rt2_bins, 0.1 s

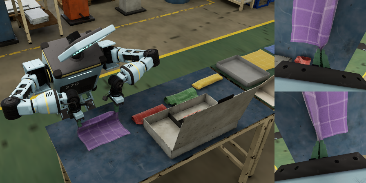R 425 -141 97, 0 5 -100, 100 0 0, 3. L 428 106 96, 0 -4 -100, -100 2 0, 3. Base. Camera 1649 -501 1272, -67 42 -61, 54 84 -1

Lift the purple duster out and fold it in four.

0 132 128 126 128 128 128 255 132 128 126 128 128 128 242 128 128 128
